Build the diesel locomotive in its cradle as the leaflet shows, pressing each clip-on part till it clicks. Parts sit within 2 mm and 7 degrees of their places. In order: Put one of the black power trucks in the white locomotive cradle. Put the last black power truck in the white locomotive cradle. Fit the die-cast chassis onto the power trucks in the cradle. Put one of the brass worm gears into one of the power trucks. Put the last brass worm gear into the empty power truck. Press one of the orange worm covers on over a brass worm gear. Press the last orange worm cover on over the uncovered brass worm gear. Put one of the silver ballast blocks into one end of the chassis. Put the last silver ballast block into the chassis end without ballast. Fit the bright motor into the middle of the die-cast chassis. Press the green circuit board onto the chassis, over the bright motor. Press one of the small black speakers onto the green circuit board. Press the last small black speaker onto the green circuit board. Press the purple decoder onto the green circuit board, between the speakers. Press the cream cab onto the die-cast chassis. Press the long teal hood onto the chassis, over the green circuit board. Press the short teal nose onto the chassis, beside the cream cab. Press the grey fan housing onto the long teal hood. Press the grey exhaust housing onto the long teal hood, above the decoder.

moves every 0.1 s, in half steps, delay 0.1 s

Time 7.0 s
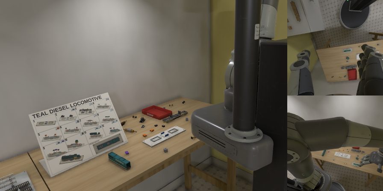C517 R629550537500600500410500457152t500408676i530590678m500590678r470590678e601448448

hold
Ri500503499r500503499
Ri500513494r500513494
Ri500520490r500520490
Ri500527483r500527483
Ri500521485r500521485
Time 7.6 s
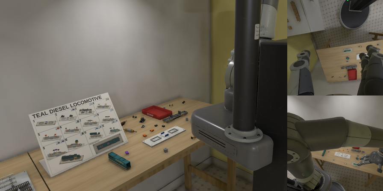C517 R629550537500600500410500457152t500408676i530606671m500590678r470606671e601448448

Ri500514489r500514489
Ri500507494r500507494
hold
Rt500501500m500499500
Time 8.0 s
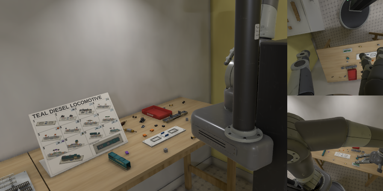C517 R629550537500600500410500457152t500407676i530624657m500590678r470624657e601448448

R500496502500506500500t500509500m500491500
R500490504500516500500t500512500m500488500
R498490506500530500500t500511499m500489499
R495492510500544502500t500509499m500490499
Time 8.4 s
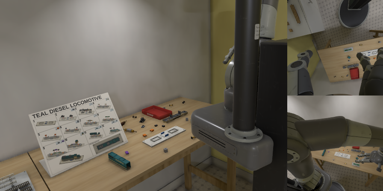C517 R629549538500600500406500465139t500417677i530625657m500579679r470625657e601448448

R495498516500558502500t500507500m500489500
R497502520500568502500t500507500m500488500
R495508522500574502500t500507500m500488500
R492510524500576502500t500507500m500488500
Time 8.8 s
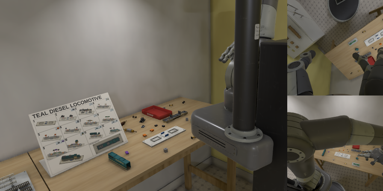C517 R628549541499600500401499511116t500426676i530625657m500566678r470625657e601449451

R494514524500576500500t500508500m500488500
R494518524502576500500t500508499m500488500
R492520524502578500500t500509500m500488497
R492522524502578502500t500509500m500488491
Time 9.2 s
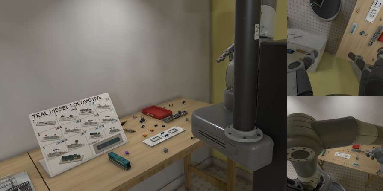C517 R627553547498600501424498565093t500435676i530625657m500551678r470625657e603450455

R492526526504576500500t500510500m500487485e509508517
R494528524504576500500t500510500m500488486
R493530522502576500500t500510500m500489491
R490534525502576500500t500510495m500490496
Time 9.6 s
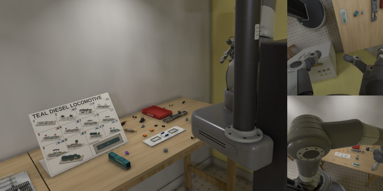C517 R625558552499600503474497597065t500445676i530625657m500533662r470625657e604452460

R492536528504578500500t500512489m500494499
R492538526504578500500t500511485m500495500
R492540524502576498500t500513486m500496500
R490544523502576498500t500510491
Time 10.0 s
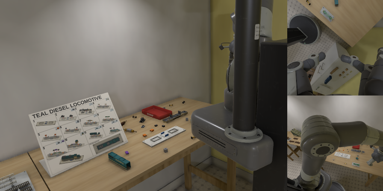C517 R624567558501600504533495594041t500461664i530625657m500525660r470625657e604455467

R490548525502576498500t500508496m500498500
R492550526502576498500t500506500
R494552526504578498500t500505501
R492556526502578498500t500503501m500499500e493524546
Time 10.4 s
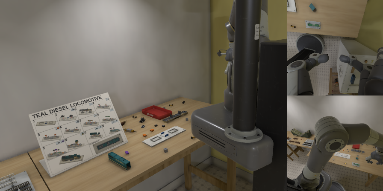C517 R622578563505600503580494559029t500470657i530625657m500523660r470625657e602459476

R492560526502576498500t500504499i500497503m500494498r500497503e493530550
R494562526502576496500t500503500i500500501m500499500r500500501e486534553
R492566524500576496500t500503499i500498501m500496498r500498501e482538555
R490570525500578498500t500501500i500501499m500503501r500501499
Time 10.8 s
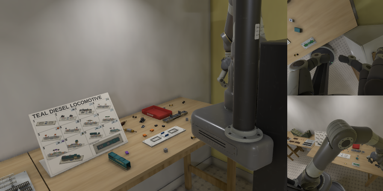C517 R620591569508600500600492504022t500474658i530624657m500520659r470624657e600466487

R492576526502578498500i500502498r500502498
R494580524502576496500
R495586522500576496500
R494590524500576498500
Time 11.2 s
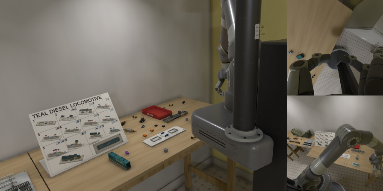C517 R619608574508600495584491447024t500475658i530622659m500522660r470622659e595477501

R495590520500570498500e492570552
R497586516500560498500
R497570510502544498500
R498552506502528500500
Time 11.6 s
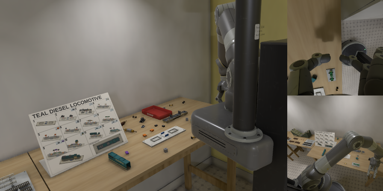C517 R618628578505599490548489413024t500475658i530622659m500522660r470622659e593493513

R498528504502514500500
hold
R500500500
hold
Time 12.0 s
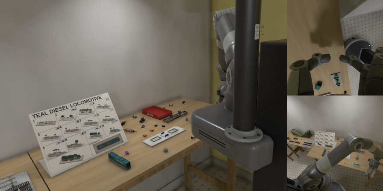C517 R618633579504599490539489409024t500475658i530622659m500522660r470622659e592498516

hold
R500494500
R500480500e502482500
R500464500e502464500
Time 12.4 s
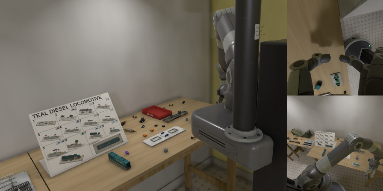C517 R618633579504599490539490409024t500475658i530622659m500522660r470622659e592498516

R500452500e500454500
R500448500e498452498
R500452500e498454498
R500458498e500460500
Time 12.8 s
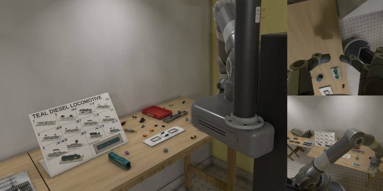C517 R618622579504599491539490409024t500475658i530622659m500522660r470622659e592489515

R500466498e502464502
R500476500e502472504
Re502488504
hold
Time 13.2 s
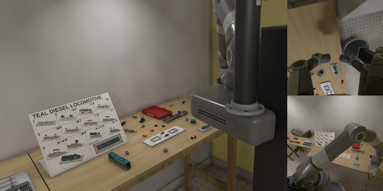C517 R618615579504599490539489409024t500475658i530622659m500522660r470622659e592481516

hold
hold
hold
B501500502
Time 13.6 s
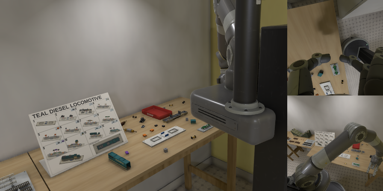C517 R618615579504599490539490409024t500475658i530622659m500522660r470622659e592480516

B505500510
B512500522
R494500502 B518501535
B524501547
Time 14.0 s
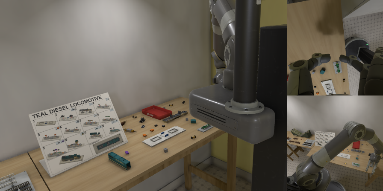C517 R609615583504599491543490410024t500475658i530623659m500522660r470622659e588480518

R496500502 B529501556
B534502564
R496500500 B537502571
R494500500 B538503573
